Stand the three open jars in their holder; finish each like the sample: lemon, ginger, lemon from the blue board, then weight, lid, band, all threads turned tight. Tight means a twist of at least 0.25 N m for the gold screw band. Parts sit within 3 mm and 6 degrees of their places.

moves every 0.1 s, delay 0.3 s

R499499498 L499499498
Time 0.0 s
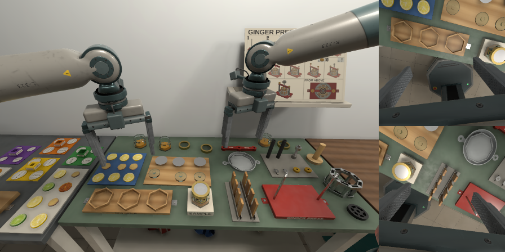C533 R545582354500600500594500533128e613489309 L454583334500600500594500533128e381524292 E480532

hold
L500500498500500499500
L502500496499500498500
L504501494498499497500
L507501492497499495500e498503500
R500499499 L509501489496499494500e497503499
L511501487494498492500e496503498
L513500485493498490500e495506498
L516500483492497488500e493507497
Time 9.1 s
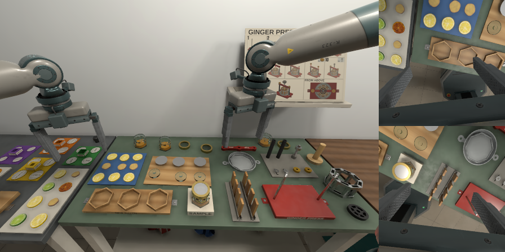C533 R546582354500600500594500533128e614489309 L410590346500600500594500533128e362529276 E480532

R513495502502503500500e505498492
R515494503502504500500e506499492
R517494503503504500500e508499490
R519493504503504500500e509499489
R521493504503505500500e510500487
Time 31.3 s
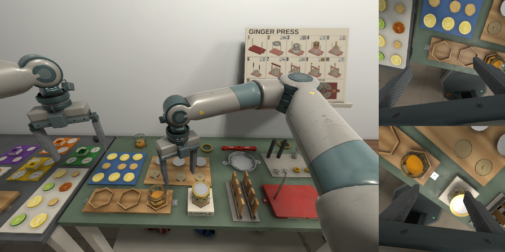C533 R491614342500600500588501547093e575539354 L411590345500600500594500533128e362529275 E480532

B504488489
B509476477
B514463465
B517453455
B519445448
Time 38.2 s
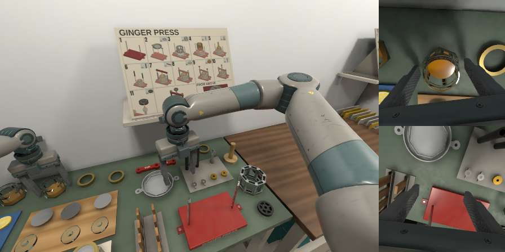C533 R491615342500600500588500547093e575539354 L356646353500600500586500550092e352561268 E480532

L501499499
L501499499500500500475
hold
hold
hold
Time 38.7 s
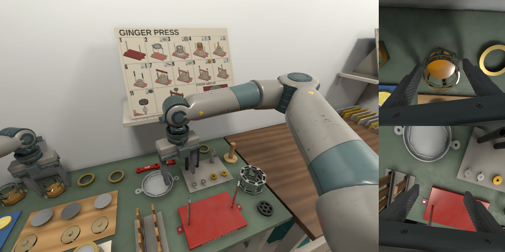C533 R491615342500600500588500547093e575539354 L356646353500600500586500550085e352562268 E480532

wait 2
L501491497
L501484493501501500500
L502475483
L503471471500502500500e485484476
Re499501500 L504471459500503500500e481483466
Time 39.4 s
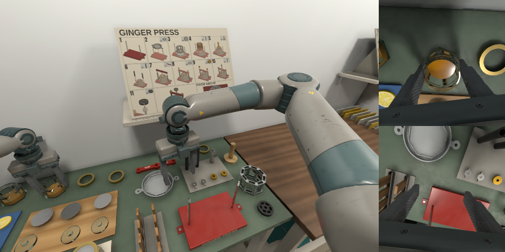C533 R491615342500600500588500547093e575539354 L356645352500600500586500550068e352561268 E480532

L505474450e479485458
L506479445499503500500e480490455
L506483442499503499500e481491452
L506487441499503499500
L506489440499503499500
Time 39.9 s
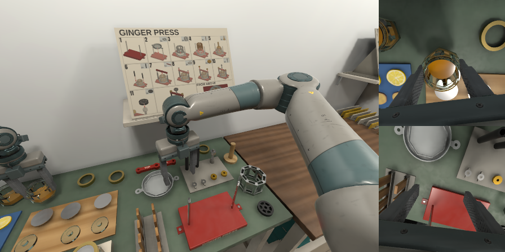C533 R491615342500600500588500547093e575539354 L357635339499600501588500548068e345556256 E480532

L506491440499503500500
L506493440499503500500
L506495440500503500500
L506496440
L506497440499503500500
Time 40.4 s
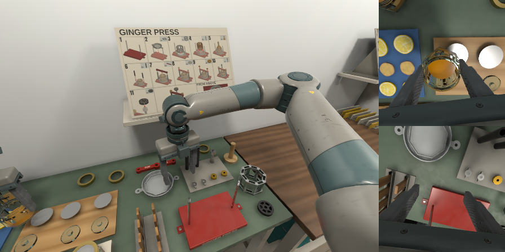C533 R491614342500600500588500547093e575538354 L359630315500600501590500544068e338553235 E480532

L506498440499503500500
L506500441499503500500
L506502441499503499500
L506504444
L506505448500503500500
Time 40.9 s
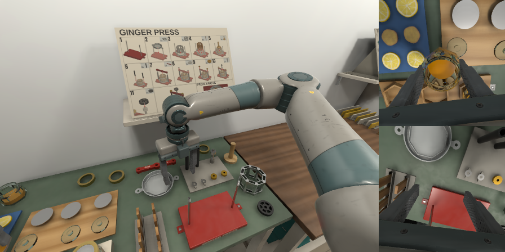C533 R491614342500600500588500547093e575539354 L361629291499600501592500540068e335555212 E480532

L505506456500503500500
L505507463500503500500
L504509473
L503509481499502500500
L502506489
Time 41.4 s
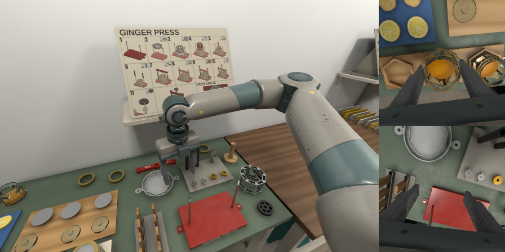C533 R491614343500600500588500547093e575539355 L362632270500600501593500536068e337557190 E480532

L501502495
hold
hold
hold
L502500500
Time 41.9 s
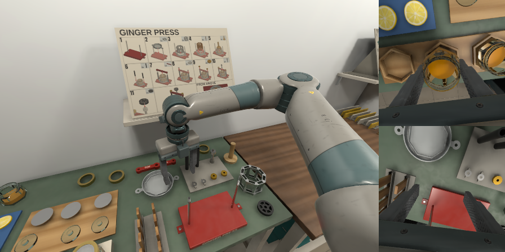C533 R491614343500600500588500547093e575539355 L363635264500600500594500534068e339558183 E480532

L503502501
L503503501500501500500
L502504500
L502505499
L501506499
L501506499
L501505500
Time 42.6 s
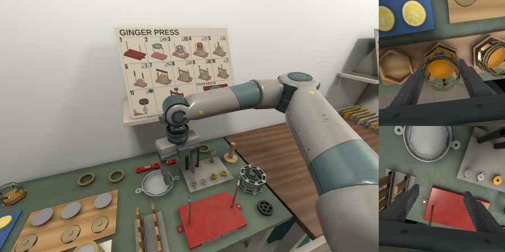C533 R491614343500600500588500547093e575539355 L363636265500600500594500534068e339558184 E480532

L501505500
L501506500
L501506499
L501505499
L501503499
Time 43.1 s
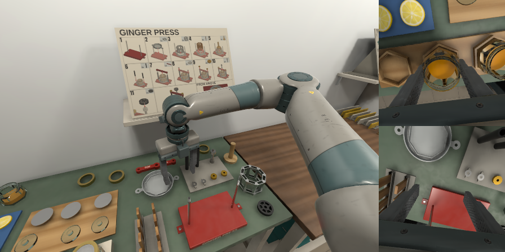C533 R491614343500600500588500547093e575539355 L363639265500600500594500533068e338559184 E480532

L501501500501500500515
hold
hold
L502499499
hold
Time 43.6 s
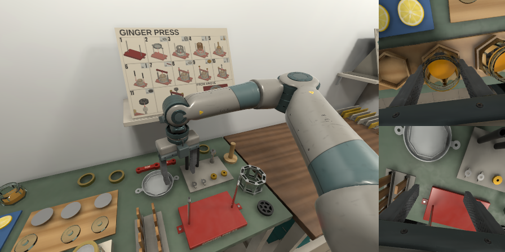C533 R491614343500600500588500547093e575539355 L363642265500600500594500533069e338559184 E480532

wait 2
L501489499
L500477500
L497465506500499501500
L493460514
L485466529499498500500e494492528
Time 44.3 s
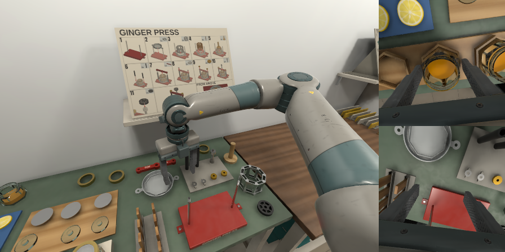C533 R491614343500600500588500547093e575539355 L363642264500600500594500533083e338559184 E480532

Re499499500 L477476543499497500509e492490542
L472486553500496500500e492488551
L469491558500495500500e493489554
L468493559500495501500e495491556
L468495558500495501500
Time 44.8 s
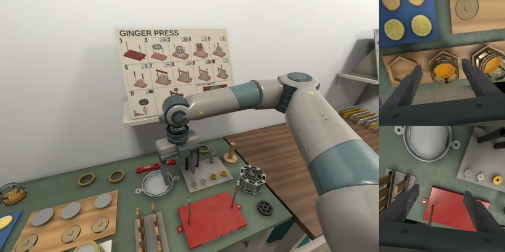C532 R491615343500600500588500547093e575539355 L359629272500600500594500535092e337557190 E480532

L468497559501495501500
L468498559501495501500
L468499559501495501500
L468499559501496501500e508496561
L468500559501496501500
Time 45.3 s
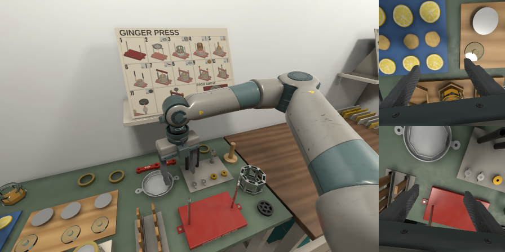C533 R491614342500600500588500547093e575538354 L345627296501600499591500542092e335553212 E480532

L467500559501496501500
L468501558501495501500
L469503556501495501500
L473505551501495501500
L476506544501496502500
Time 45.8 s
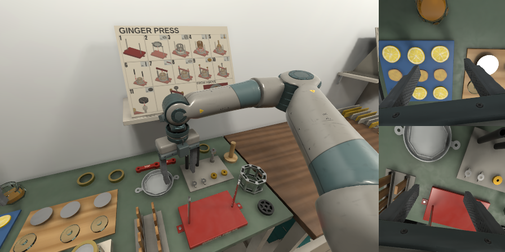C533 R491613342500600500588500547093e575537354 L332625320501600499588499547092e338551236 E480532

L482507534501496502500e523506551
L487506524501496502500
L493504514
L497503505500498501500
L499500502
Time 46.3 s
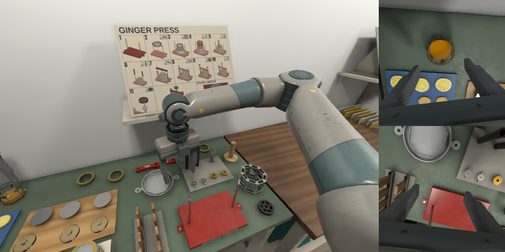C533 R491613342500600500588500547093e575537354 L321627341501600500585499553092e347553259 E480532

hold
hold
hold
L502504499
L502510498
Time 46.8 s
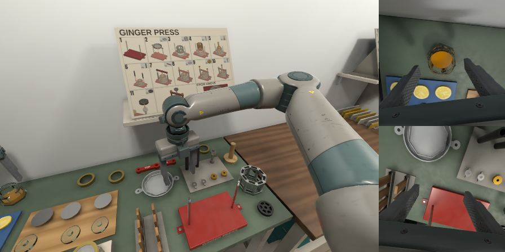C533 R491615342500600500588500547093e575538354 L318630344500600500583500556092e350555265 E480532

L501517498
L501522499
L501524499
L502525499
L502522499
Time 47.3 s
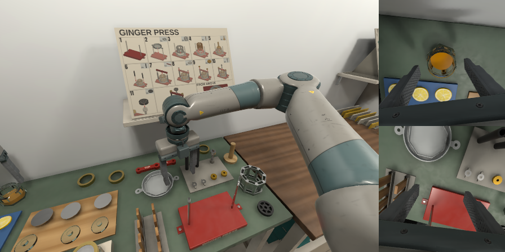C533 R491614342500600500588500547093e575538354 L318634344500600500583500556092e350557265 E480532

L502518499
L501514499
L501509499
L502505499
L502502499
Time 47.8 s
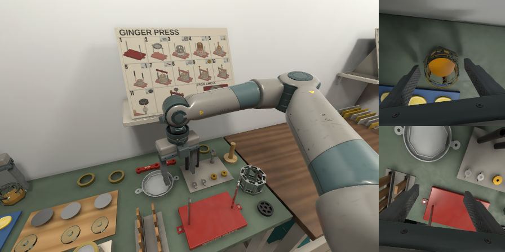C533 R491614342500600500588500547093e575538354 L318644344500600500583500556092e351562266 E480532

hold
L501499499500500500493
hold
hold
hold
hold
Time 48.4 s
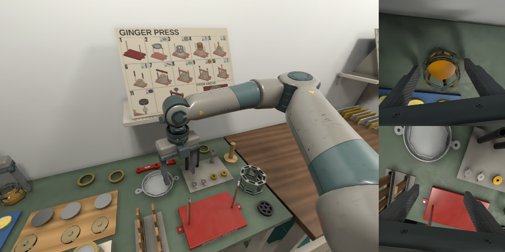C533 R491614342500600500588500547093e575538354 L318646344500600500583500556092e351564266 E480532

hold
L502499499501500501475
hold
hold
L502499499500500500500
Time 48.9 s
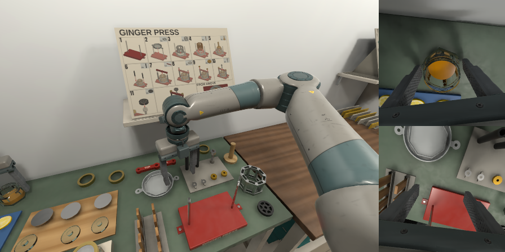C533 R491614342500600500588500547093e575538354 L318646344500600500583500555085e351564267 E480532

hold
hold
hold
L502492496
L503485491500501500500
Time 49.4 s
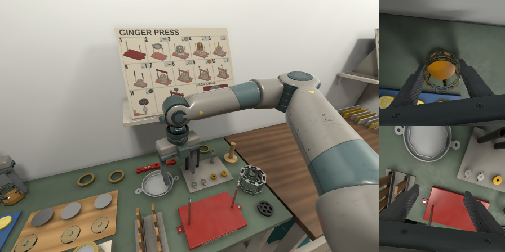C533 R491614342500600500588500547093e575538354 L318646344500600500583500555068e351564266 E480532

L505479479500502500500e486487477
L508477466500503500500e479483462
L510478454500504500500
L512480447500504499500
L512483444500504499500
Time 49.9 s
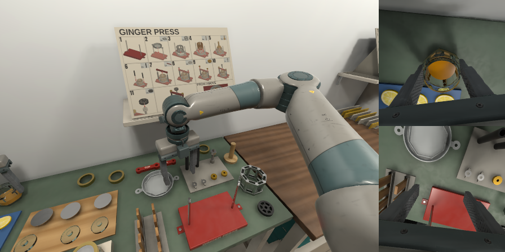C533 R491614342500600500588500547093e575538354 L319642341499600500584501554068e349561262 E480532

L513486443500504499500
L513487442500504499500
L513488441e489494442
L513490441499503500500
L513491441499504500500
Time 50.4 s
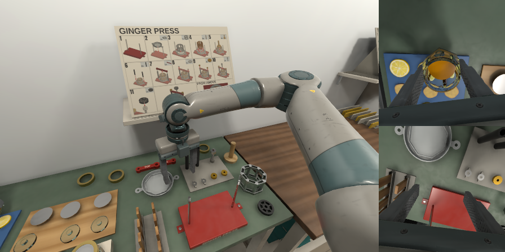C533 R492613342500600500588500547093e575538354 L323635320499600501587500549068e339555238 E480532

L513492441499504499500
L513493441500504499500
L513494441500504499500
L513495441500504500500
L513497441499504500500
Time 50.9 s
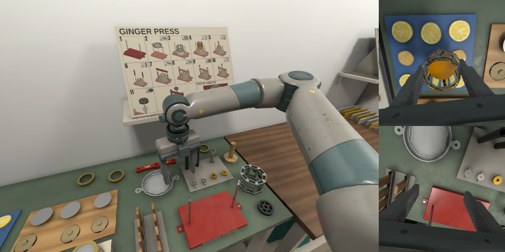C533 R492614342500600500588500547093e575538354 L328632296499600500589500545068e335555214 E480532

L513498442499504500500
L512500445499504500500
L511501449500503499500
L510503456500503499500
L509505463500504500500
